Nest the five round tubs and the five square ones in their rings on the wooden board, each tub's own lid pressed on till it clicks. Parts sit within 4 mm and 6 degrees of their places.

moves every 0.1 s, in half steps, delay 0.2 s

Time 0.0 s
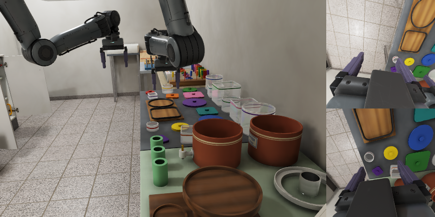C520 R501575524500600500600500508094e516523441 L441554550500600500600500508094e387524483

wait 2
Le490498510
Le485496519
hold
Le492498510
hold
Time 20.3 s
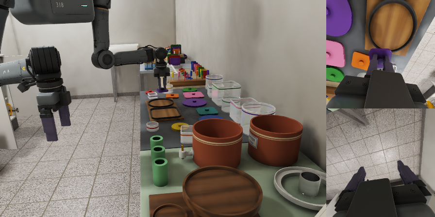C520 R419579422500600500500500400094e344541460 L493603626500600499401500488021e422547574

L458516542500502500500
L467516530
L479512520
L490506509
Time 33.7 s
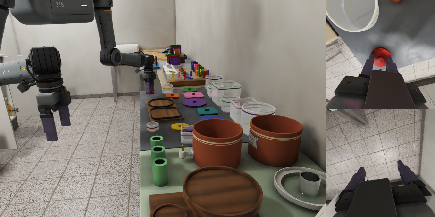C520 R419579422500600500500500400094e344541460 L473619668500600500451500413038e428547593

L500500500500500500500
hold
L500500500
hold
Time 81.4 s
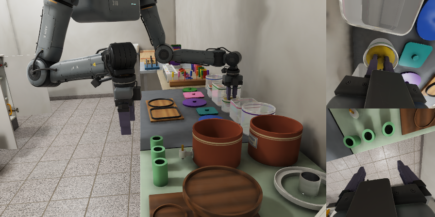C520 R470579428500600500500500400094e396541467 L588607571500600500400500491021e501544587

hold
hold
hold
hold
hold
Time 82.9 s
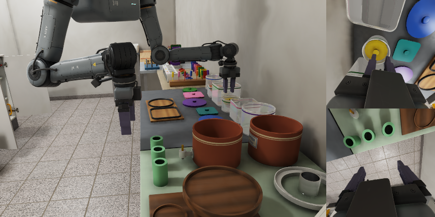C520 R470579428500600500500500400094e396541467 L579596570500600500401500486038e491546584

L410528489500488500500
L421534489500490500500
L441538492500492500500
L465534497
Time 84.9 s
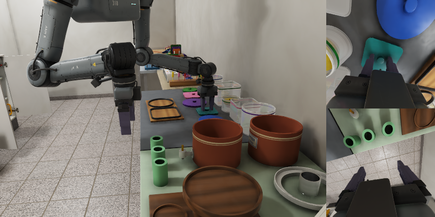C520 R470579428500600500500500400094e396541467 L555619567500600500403500477038e472547594

hold
hold
hold
hold
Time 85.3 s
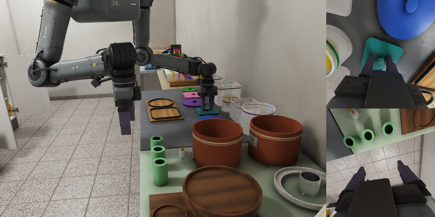C520 R470579428500600500500500400094e396541467 L555619567500600500403500476028e472547594

hold
L500500500500500500494
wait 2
L500488500
L502472501
L505448504
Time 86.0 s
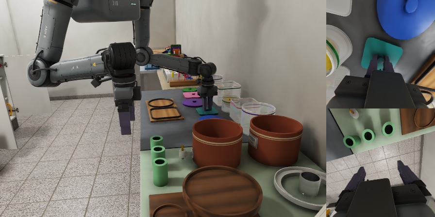C520 R470579428500600500500500400094e396541467 L555618567500600500403500476020e471547594

L508426507500502500500
L514410514
L519404518
L524410522
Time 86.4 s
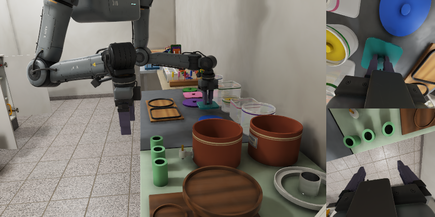C520 R470579428500600500500500400094e396541467 L556606568500600500403500477020e469547588

L526426527502502501500
L534454539
L542480552500504500500
L551492569500504500500
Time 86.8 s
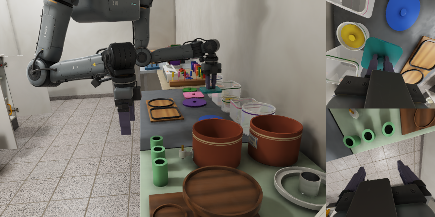C520 R470579428500600500500500400094e396541467 L562587574500600500403500478020e475547581

L554494583500504500500
L552494593500504500500
L546494597501504498500
L537494600503504499500
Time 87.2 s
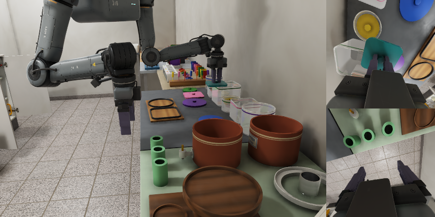C520 R470579428500600500500500400094e396541467 L573586590500600499402499481020e488546581

L529494603502506501500
L522494605
L516498603501504498500
L507508593501504498500
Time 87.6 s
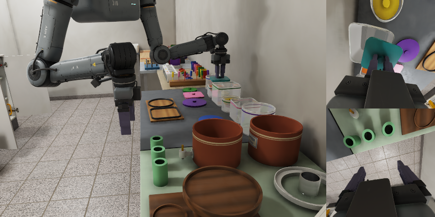C520 R470579428500600500500500400094e396541467 L581584612499600500401499484020e499545587

L502516580500504500500
L498516557
L498512533
L499506513
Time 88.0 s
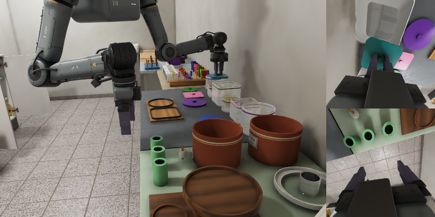C520 R470579428500600501500501400094e396541467 L582587633500600499401500487020e503543594

hold
L500500500
hold
hold
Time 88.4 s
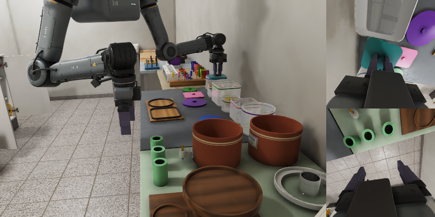C520 R470579428500600500500500400094e396541467 L582588635500600500401500487020e503543596

hold
L500502511
L498506521
L498516527
L498528527
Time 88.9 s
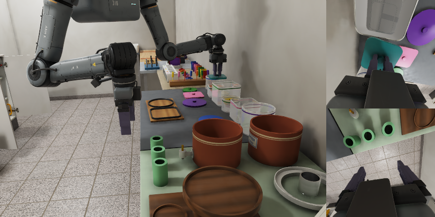C520 R470579428500600500500500400094e396541467 L582588637500600499401500487020e504543597

L497528518
L497524507
L500524500
L501524498
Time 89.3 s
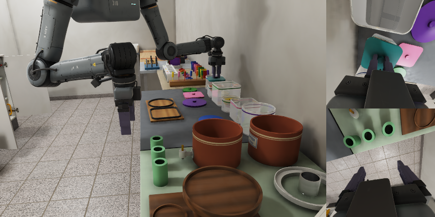C520 R470579428500600500500500400094e396541467 L581595641500600499401500487020e503543600

L500522500
L500522500
L500522500
L500522500
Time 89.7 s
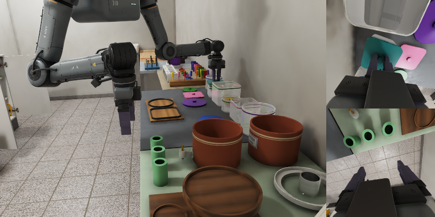C520 R470579428500600500500500400094e396541467 L582599641500600500401500487020e502543602

L498524499
L494528498
L493530495
L490538494
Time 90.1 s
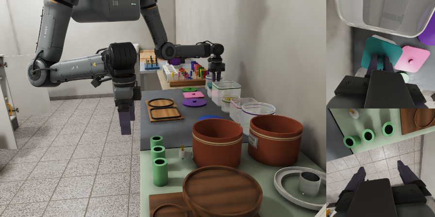C520 R470579428500600500500500400094e396541467 L581603641500600500401500487021e501543603

L488542493
L488544493500500500500
hold
hold
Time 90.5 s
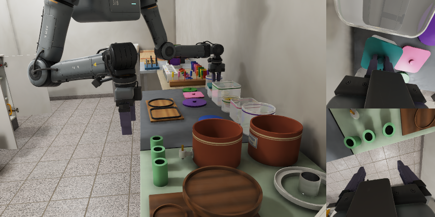C520 R471579429500600501500501400094e396541467 L582603641500600500401500487021e501543603

L491532495
L495520496
L496504499
L500486500
L500462500
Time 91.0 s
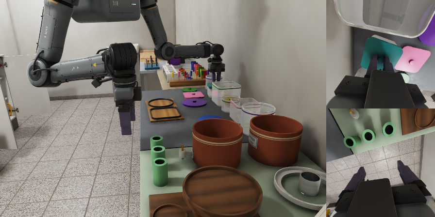C520 R470579428500600500500500400094e396542467 L581603641500600500401500487021e501543603

L504436501
L504416501
L500402500
L500400500
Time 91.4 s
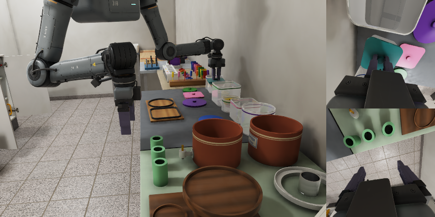C520 R470579428500600500500500400094e396542467 L582591641500600500401500487021e504543599

L500408496
L498432482
L495460464
L489484438500498500500
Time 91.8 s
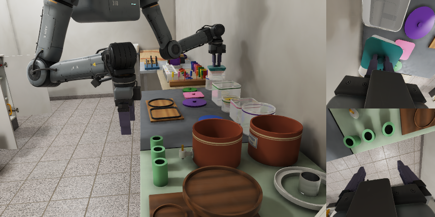C520 R470579428500600500500500400094e396541467 L581571639500600500401500487021e509541593

L487496416e457516473
L488500401499498502500e443520487
L491500396499496502500e444516500
L496500392500496500500e454512508
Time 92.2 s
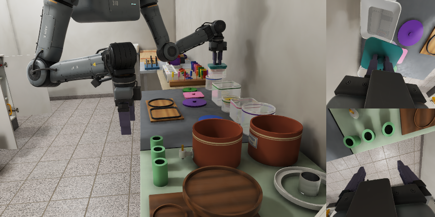C520 R470579428500600500500500400094e396542467 L579569622500600500401500486021e501544588

L499502390e466508515
L503502392498498499500e481504510
L506500393498496499500
L511500393500496500500
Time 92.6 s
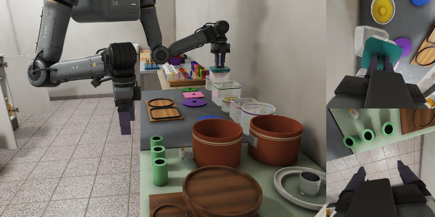C520 R470579428500600500500500400094e396541467 L578569598500600500401500483021e494546590

L515498392
L519498394500498500500
L521500395498496499500
L525500394498496499500
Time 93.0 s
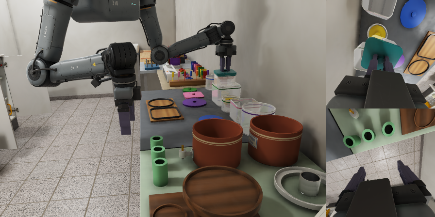C520 R470579428500600500500500400094e396541467 L581569574500600501402500481021e497545587

L529498396
L533498397500498500500
L534500400500496500500
L532502410
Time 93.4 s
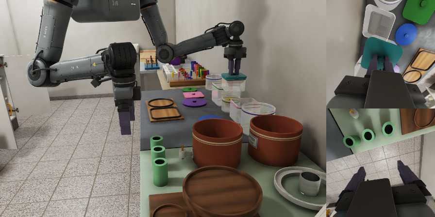C520 R470579428500600500500500400094e396541467 L587570550500600501402500479021e506542580

L530506426498498499500
L521508450
L513508471
L507506488
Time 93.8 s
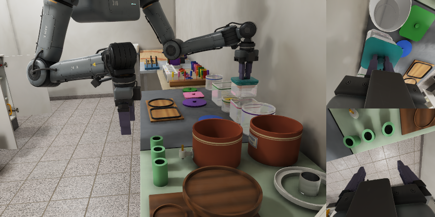C520 R470579428500600500500500400094e396541467 L594571534500600500403500477021e514537572

L501502496
hold
hold
L503504508
L506512517
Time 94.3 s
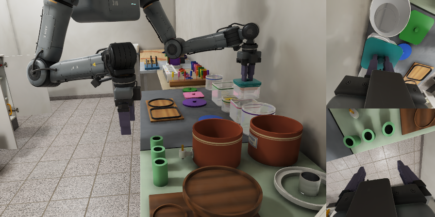C520 R470579428500600500500500400094e396541467 L594572532500600500403500477021e515536571

L507522526500498500500
L508530529
L506536519
L503538508
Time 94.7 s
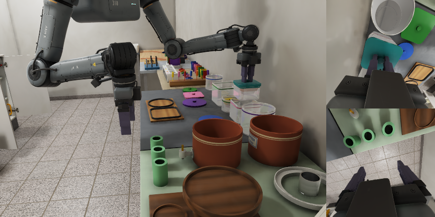C520 R470579428500600500500500400094e396541467 L596575536500600500403500476021e514537573

L502550501
L501560498
L498568499
L500566500
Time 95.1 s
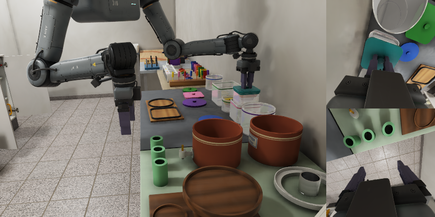C520 R470579428500600500500500400094e396541467 L596586538500600500403500476021e513538574

L500552500
L500534500
L500524500
L500518500
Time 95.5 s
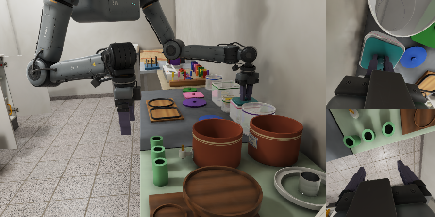C520 R470579428500600500500500400094e396541467 L596600538500600500403500476021e513538574

hold
L500500500500500500510
L500500500500500500506
L500500500
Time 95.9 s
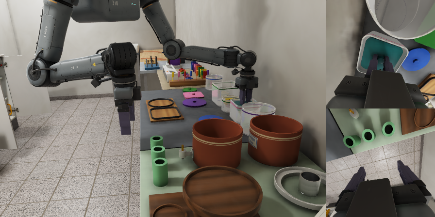C520 R470579428500600500500500400094e396541467 L596602538500600500403500476021e513538574

hold
hold
hold
hold
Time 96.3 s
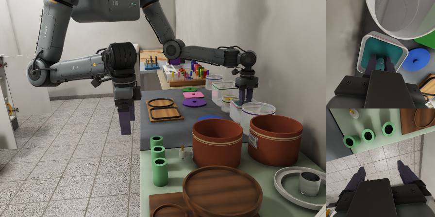C520 R470579428500600500500500400094e396541467 L596602538500600500403500476027e513538574

hold
L500488500
L500474500
L499458504
L496450509500500500511
L491460522500496500500
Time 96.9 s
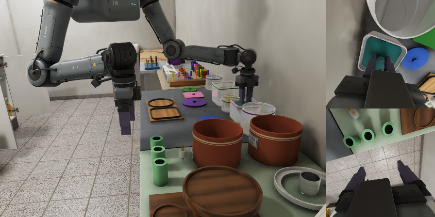C520 R470579428500600500500500400094e396541467 L596598538500600500403500476027e513538574

L486474537500494500500
L478486558500492500500
L471494575500490500500
L466498590502488501500
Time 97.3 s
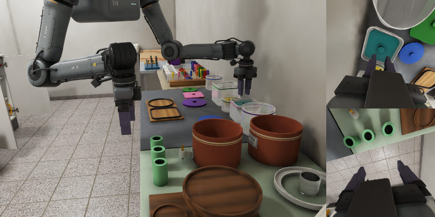C520 R470579428500600500500500400094e396541467 L593590546501600500404500472035e508541578

L462500599502486501500
L461500601499486502500
L461500601499486502500
L461500601500486500500
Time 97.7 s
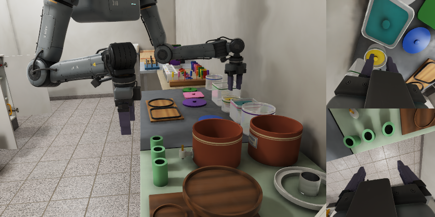C520 R470579428500600501500501400094e396541467 L586590565500600500407500464038e497545586

L461500603500484500500e454508530
L461500603502484501500e458506525
L461500603502486501500e462504515
L461500601500486500500
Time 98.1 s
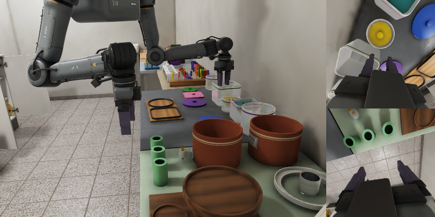C520 R470579428500600501500501400094e396541467 L576589591500600500412500452038e486547591

L461500601500486500500
L461502601502486501500
L461502601502486501500
L463510597502486501500
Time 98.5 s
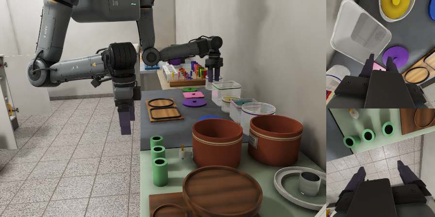C520 R470579428500600500500500400094e396541467 L567589613500600500418500443038e480547592

L464518593502486501500
L464526595500486500500
L463532597500488500500
L463534597502488501500
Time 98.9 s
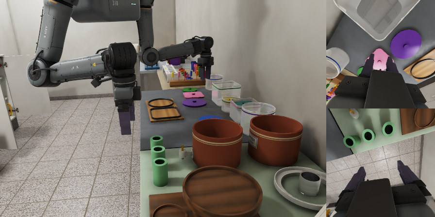C520 R470579428500600500500500400094e396541467 L559593635500600499425500434038e480547592

L463534597502486501500
L463534597502486501500
L464532595502486501500
L466530588500488500500
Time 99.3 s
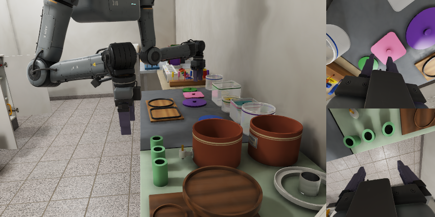C520 R470579428500600500500500400094e396541467 L551600654500600500431500428038e483547596

L471528577501490498500
L481522555503492499500
L488514532502494501500
L495506513
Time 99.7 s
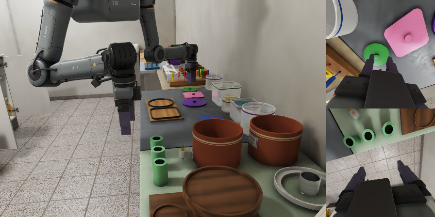C520 R470579428500600501500501400094e396541467 L544607672500600500437500422038e488546603

L499500504
hold
hold
L500512500
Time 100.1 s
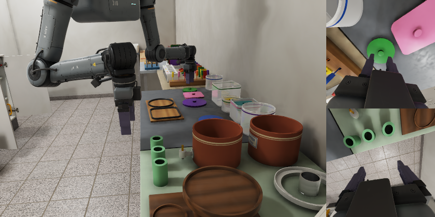C520 R470579428500600500500500400094e396541467 L543608675500600500439500421038e488546604

L500524500
L501538498
L501546498
L500540500
